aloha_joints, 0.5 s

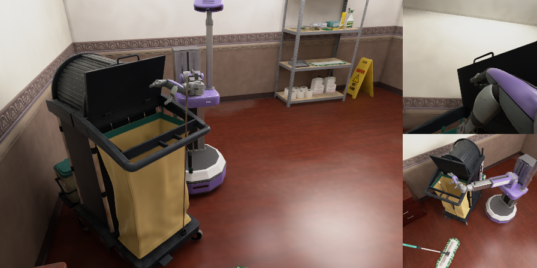R joints 8 102 222 -95 -70 114, 802 -312 1172, 48 -79 -38, -34 -56 75, 93, tips 5 -8 121, 22 103 119, 4 105 122, -13 106 119, -29 101 99. Torso joints 514. Camera 2171 -404 1652, -86 19 -47, 23 97 -2
[0.138, 1.776, 0.222, -1.661, -1.230, 1.985, 1.00, 0.005, -0.008, 0.121, 0.022, 0.103, 0.119, 0.004, 0.105, 0.122, -0.013, 0.106, 0.119, -0.029, 0.101, 0.099, 0.514]

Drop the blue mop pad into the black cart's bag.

[0.034, 1.816, 0.213, -1.670, -1.327, 1.934, 1.00, 0.005, -0.008, 0.122, 0.022, 0.103, 0.120, 0.004, 0.105, 0.122, -0.013, 0.106, 0.119, -0.029, 0.102, 0.099, 0.514]
